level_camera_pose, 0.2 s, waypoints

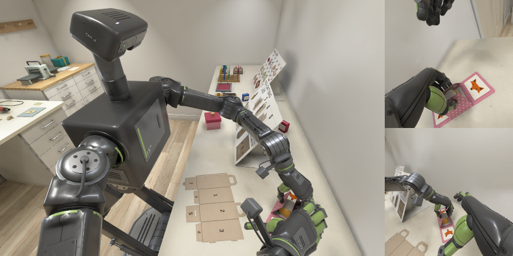R 183 452 234, -1 73 69, 96 -19 21, 96, tips 15 -36 106, 21 130 107, 4 130 108, -13 131 105, -30 123 86. L 286 578 326, -2 100 -1, -71 0 71, 32, tips 16 -22 124, 21 -69 125, 4 -69 125, -12 -67 122, -28 -66 109. Base. Camera 641, -4 59 81, 100 7 0
R546613309499573569596481521096t500500500i500500500m500500500r500500500l500500500 L572645331498600499429500571032t500500500i500500500m500500500r500500500l500500500 B500500500

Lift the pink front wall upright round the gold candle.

Ri500499499l500502498 L572636331498600499429500571018t501481495i500510497m500506498r500503499
